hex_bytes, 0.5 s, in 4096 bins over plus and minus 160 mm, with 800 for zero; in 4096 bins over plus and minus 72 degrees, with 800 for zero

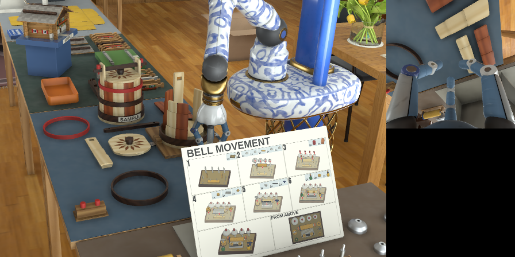R 81 772 1433, -1 100 0, 84 0 -55, 38, tips 0 -27 146, 23 14 146, -24 14 146. Base. Camera 899, 2 44 90, 100 -4 0

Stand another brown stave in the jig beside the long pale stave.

A901A550B7FE7FB547CF880081C8017C77E27F582D7E87F5800800800
